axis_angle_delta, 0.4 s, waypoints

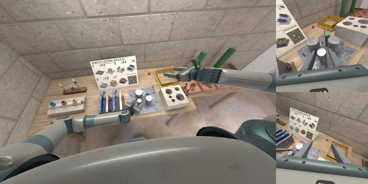R 563 -313 1138, 74 35 -57, 42 -91 0, 84. L 489 -82 890, 67 -48 -57, -59 -81 0, 56. Base. Head -9 57. Camera 123 -13 1617, 53 -8 -84, -15 -99 0

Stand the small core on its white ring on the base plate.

right position: 2.0 -0.5 -0.2; rotation: 0.61 0.79 0.05 0.1; gripper: 4.3
left position: 0.0 0.0 2.0
base: 0.0 0.0 0.0
head: 0.1 0.0
